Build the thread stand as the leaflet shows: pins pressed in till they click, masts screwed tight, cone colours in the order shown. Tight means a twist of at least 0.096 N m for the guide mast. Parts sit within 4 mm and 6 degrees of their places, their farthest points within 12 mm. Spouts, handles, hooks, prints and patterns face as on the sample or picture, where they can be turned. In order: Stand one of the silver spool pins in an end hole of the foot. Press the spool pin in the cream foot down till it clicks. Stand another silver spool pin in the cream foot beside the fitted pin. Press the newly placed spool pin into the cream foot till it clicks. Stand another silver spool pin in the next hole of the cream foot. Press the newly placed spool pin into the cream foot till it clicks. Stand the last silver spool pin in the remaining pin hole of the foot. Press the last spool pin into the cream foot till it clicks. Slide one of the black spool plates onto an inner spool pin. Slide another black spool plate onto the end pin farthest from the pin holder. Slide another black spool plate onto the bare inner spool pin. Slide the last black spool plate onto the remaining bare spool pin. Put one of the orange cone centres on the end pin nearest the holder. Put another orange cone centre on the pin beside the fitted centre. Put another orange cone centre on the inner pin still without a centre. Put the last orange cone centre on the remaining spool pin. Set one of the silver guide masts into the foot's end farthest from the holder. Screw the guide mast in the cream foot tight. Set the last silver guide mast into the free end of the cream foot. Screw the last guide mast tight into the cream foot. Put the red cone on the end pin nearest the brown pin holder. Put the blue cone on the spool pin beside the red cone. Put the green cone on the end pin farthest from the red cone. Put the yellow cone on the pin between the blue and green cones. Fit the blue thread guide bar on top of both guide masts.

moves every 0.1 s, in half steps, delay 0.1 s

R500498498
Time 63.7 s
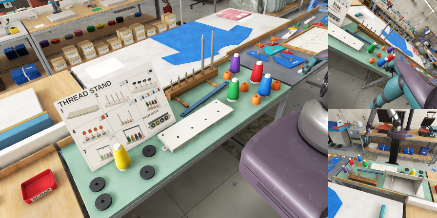C540 R625615408500600500454500589096t515488623i521606624m504606625r487607622l472604602e601489364

hold
Ri501500500r500489501l500498501
Ri502500500m501500500r500458494l502476507
R498500498i502500500m502500500r502437467l506446496
Rm502500500r503449447l507439468
Rr502476456l505461455
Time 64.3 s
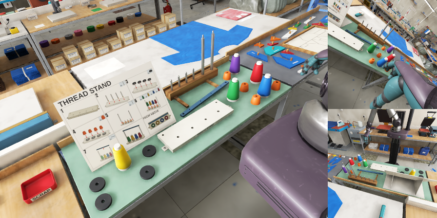C540 R625615408500600500454500589096t515488623i523605624m505606625r488563614l474577609e601489364

Rr501496479l501489465
Rl500501484
Rr500500498l500501494
Rr500501496l501500497 B502496500
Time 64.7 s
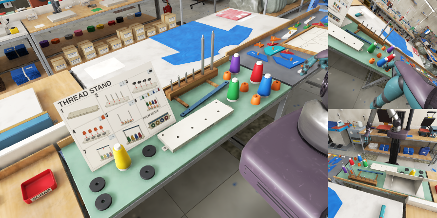C540 R625616408500600500454500589096t515488623i523606624m506606625r490539570l478539563e601489364

B507485500
Rr500500498 B514470500
Rr500500499 B520457501
B524449501
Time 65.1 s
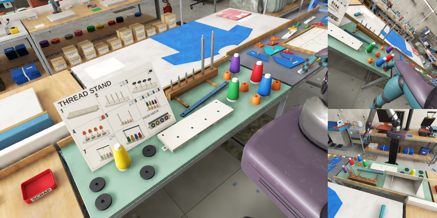C540 R628615412500600500454500589096t515488623i523606624m506606625r490540566l479539560e605489368

B525447501
B524450500
B519460500
B513473500
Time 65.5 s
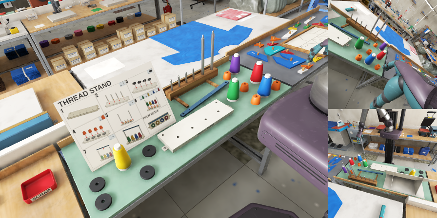C540 R643616432500600500454500589096t515488623i523606624m506606625r490540566l479539560e619489387

B506488501
hold
hold
hold
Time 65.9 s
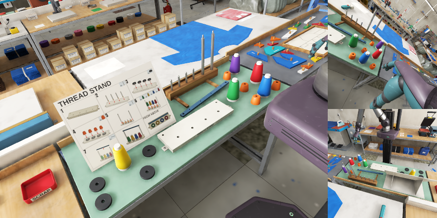C540 R648615438500600500454500589096t515488623i523606624m506606625r490540566l479539560e624488393

hold
hold
hold
hold
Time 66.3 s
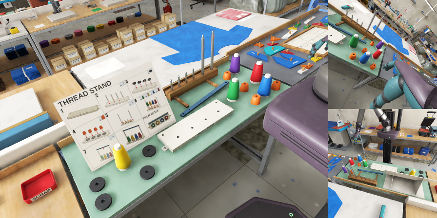C540 R647616438500600500454500589096t515488623i523606624m506606625r490540566l479539560e624489393

hold
R496482498t500510501i500486501m500489500
R488466501500498500500t500512501i500485501m500488500
R459456508500494500500t500513501i501487500m500488500
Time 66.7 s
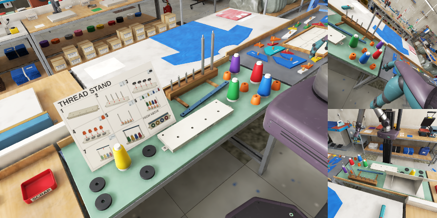C540 R647614438500600500454500589091t515493624i523597626m506600625r490540566l479539560e624488393

R425462516500488500500t500512500i501489500m500488500
R392480524500482500500t500513500i500488500m500488500
R374498529500478500500t500512500i500488500m500488500
R368510533500478500500t500511500i500488500m500488500
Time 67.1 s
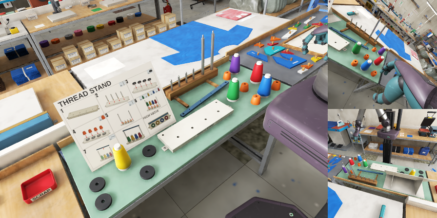C540 R634609441500600500447500585059t515509624i524581625m506585625r490540566l479539560e616484390

R366516532500478500500t500510500i500488500m500488500
R366516532500478500500t500510500i500495500m500488500
R366516530500478500500t500509500i500494500m500495500
R366516530502478500500t500503500m500495500e469508520
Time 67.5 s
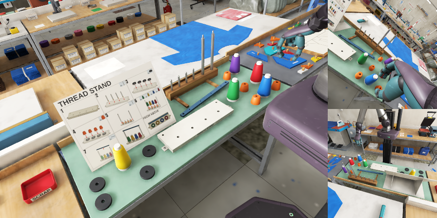C540 R611611447500600499436501577034t515521625i524570626m506570626r490540566l479539560e609483391

R366516532502478502500t500504500e471512524
R368516533502478502500t500503499i500498499m500497499l500500499
R368514533500478502500t501510498i499495499m500495498r500501498l500500498
R368514531500478500500t500502500i500499500m500498500r500501500l500500499
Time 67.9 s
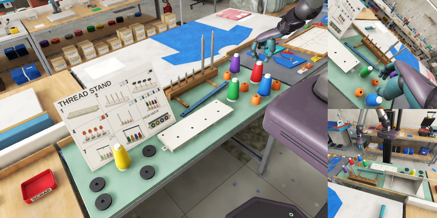C540 R587615453500600500427500568025t515527624i524565625m506567625r490540566l479539560e603485396

R366514530500478500500t500506499i499497500m500497500r500500498l500500499
R366516530502478500500t499497501i500503501m500502501r500500501l500500501
R366514530502478500500
R368514533502478500500
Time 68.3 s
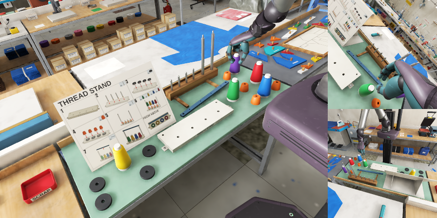C540 R564617459500600500418500557020t515530624i523564625m506565625r490540565l479539559e594489401

R368514533500478500500
R368516533500478502500
R368516531500478502500e432546530
R368514531502478502500e430548526
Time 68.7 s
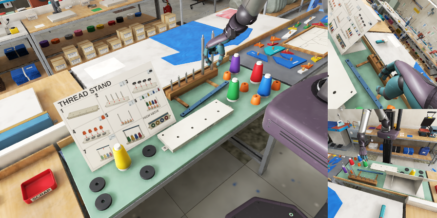C540 R541620465500600499411501546023t515528624i523566626m506566625r490540566l479539560e583495407

R368514531502478500500e425554522
R368514533502478500500
R368516533502478500500
R368516533502478500500
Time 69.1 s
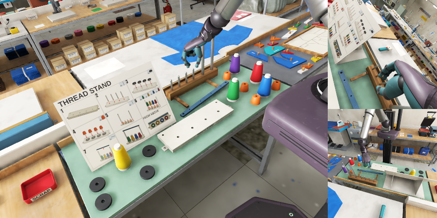C540 R517623471501600500406501533024t515528624i523566626m506566625r490540566l479539560e569504411

R372520531500478502500
R392540526500482502500
R419562519500486502500
R455568511502492500500
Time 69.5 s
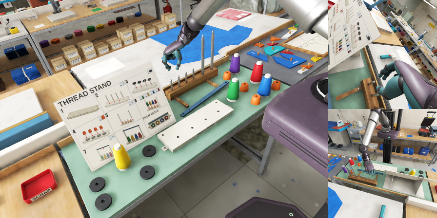C540 R496628476500600499402500521024t515528624i523566626m506566625r490540566l479539560e555518413

R482554505
R498530500e501526514
R502512498
hold
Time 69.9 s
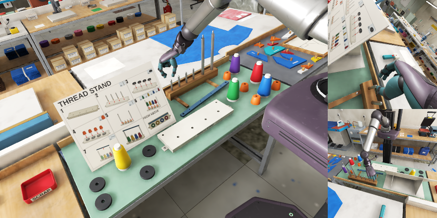C540 R491638477501600500402501519024t515528624i523566626m506566625r490540566l479539560e551529416

hold
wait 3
R504496498
hold
R504496498
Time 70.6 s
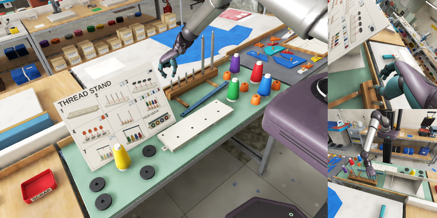C540 R491638477500600500402500519024t515528624i523566626m506566625r490540566l479539560e552529416

hold
R504498498
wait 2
R506514502
R508530506500500502500
R510554507
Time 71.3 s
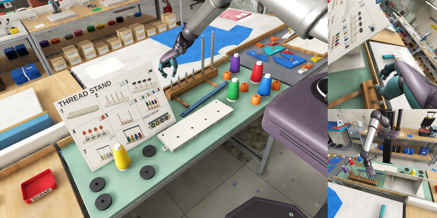C540 R492638477500600500402500519024t515528624i523566626m506566625r490540566l479539560e552529416

R506564504
R504558500
R502544498
R502524498
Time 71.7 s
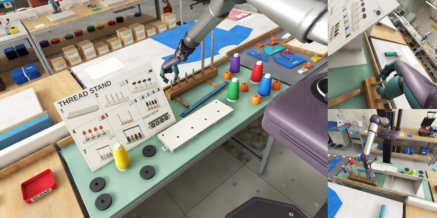C540 R493648478500600500402500519024t515528624i523566626m506566625r490540566l479539560e552537419

hold
hold
hold
Rt500505500i500494500m500495500
hold
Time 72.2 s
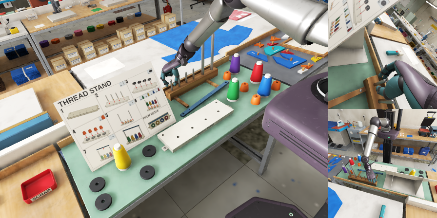C540 R492651478500600500402500519024t515528624i523566626m506566625r490540566l479539560e552539420

Rt500505500i500493499m500495500
Rt500504500i500493499m500495500
Rt500504500i500494500m500495500
Rt500504500m500495500
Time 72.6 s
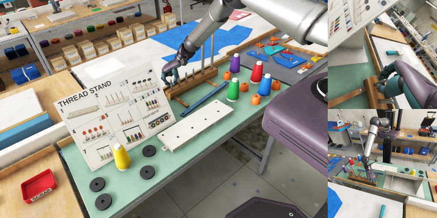C540 R492651478500600500402500519011t515533624i523558625m506560625r490540566l479539560e552539420

Rt500505500i500495500m500495500
Rt500499500i500499500m500495500
Rm500495500
Rt501506498i499496499m500499499
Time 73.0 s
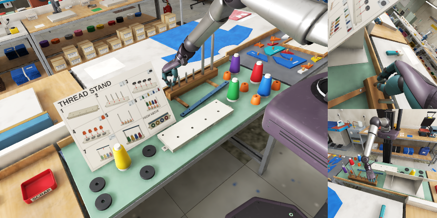C540 R493651478500600500402500519004t515536625i524555626m506554626r490540566l479539560e552539420

Rt501509497i499495498m500500498r500500497l501500498
Rt501507499
Rm500499499r500500497l501500497
Rr500500497l500500497
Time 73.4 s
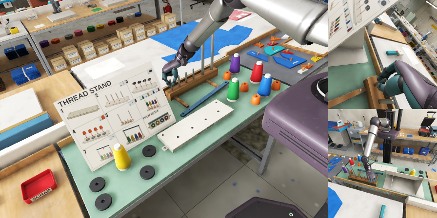C540 R492651478500600500402500519002t514537624i524554626m506553624r490540564l479539558e552539420

hold
hold
R502482500m500499500r500501498l500501499
R502462500
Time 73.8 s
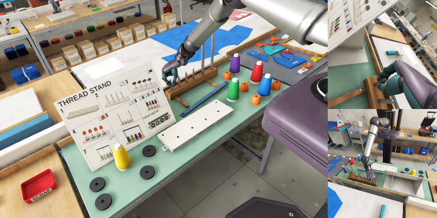C540 R493651478500600500402500519002t514537625i524554626m506553624r490540561l479539555e552539420

R502428498
R504402494e503430478
R503382482500498500500t502506498e510412470
R504382464500496500500t502507498i499494498m500498499l500501499
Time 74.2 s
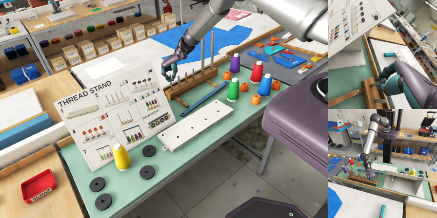C540 R493642478499600500402499519002t514537625i524554626m506553625r490541560l479540554e552531418

R504406430500492500500r499501499
R508436400500488500500t502507498r499501498l500501498
R509472378498486500500
R509494370498484500500e522442469
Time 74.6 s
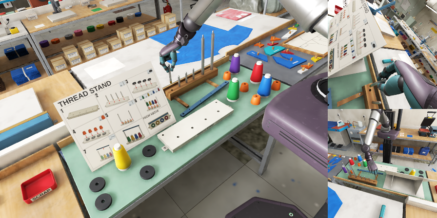C540 R493625468499600501401499515001t514537625i524554626m506553625r490542559l478541553e554514410

R508510366498484500500e523454477
R508512366500484500500e525462483
R510512366500484500500e523468485
R510512366500484500500e525474491
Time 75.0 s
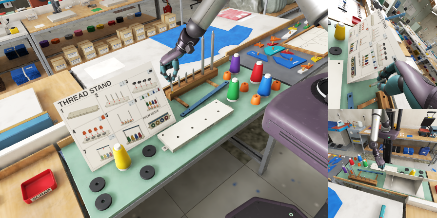C540 R494625445499600500400499506001t514537625i524554626m506553624r490542558l478541552e559505405

R510512366498484500500m500499500e524480497
R510514366498484500500t502506498e528488506
R510516366500484500500t502505498i498495498m500500501r500500501l501500501e533500520
R507522370500484500500m500500499e528514528
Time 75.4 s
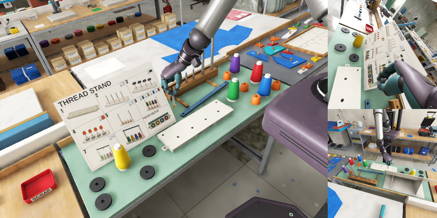C540 R495627422499600500400499496001t514537624i524554626m506553625r490542558l478541552e564501405

R508538394500488500500l501499501e499526524
R506558422498490500500t503506498m500499499e456532504
R505564454t503507498i499494498e434532492
R503556478e442532493
